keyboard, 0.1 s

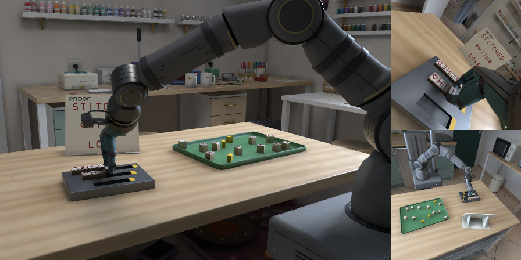R -184 268 792, -3 100 -3, -43 1 90, 7, tips 13 26 104, 13 53 105, 6 37 53. Base. Camera 307, 0 22 97, 100 -1 0

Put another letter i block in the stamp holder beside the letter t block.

> f1 x7
